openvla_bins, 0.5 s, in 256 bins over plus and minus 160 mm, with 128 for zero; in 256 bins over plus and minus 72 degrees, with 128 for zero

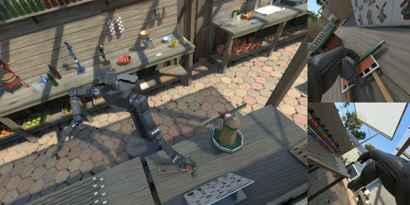R -764 326 1358, -40 90 16, -18 9 -98, 67, tips 13 -1 105, 20 79 105, 5 79 105, -9 34 55, -18 33 50. L 307 545 1341, 19 66 73, -98 19 8, 65, tips 13 -1 104, 20 -78 105, 5 -79 105, -8 -34 56, -18 -33 50. Base. Camera 1408, -14 -67 -73

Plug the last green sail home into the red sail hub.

128 128 128 128 128 128 213 128 128 128 128 128 128 128 128 128 128 128 128 128 128 128 128 128 128 128 128 128 164 128 121 128 128 135 128 128 135 128 128 128 128 128 128 128 128 128 128
